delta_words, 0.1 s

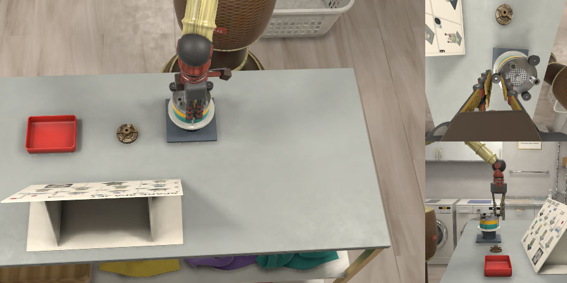R 15 1354 790, 0 100 0, -16 0 99, 22. Base. Camera 1522, 5 89 46, 100 -5 0

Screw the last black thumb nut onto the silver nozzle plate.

R right 1 down 3 cw 29 close 9 B500500500
